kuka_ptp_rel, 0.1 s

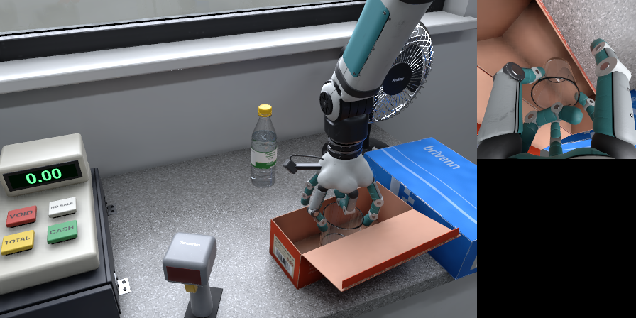R joints 56 52 99 -9 33 81, 334 -445 89, -10 0 -99, -63 -78 6, 72, tips 0 -44 147, 85 -28 147, 27 33 148, -29 35 149, 20 7 93. Torso joints 887. Camera 271 171 612, 35 -76 -55, -91 -42 -1

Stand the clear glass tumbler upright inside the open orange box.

PTP_REL {A1 0.04, A2 0.11, A3 -0.14, A4 0.02, A5 0.05, A6 -0.05}
GRIP(56.6)
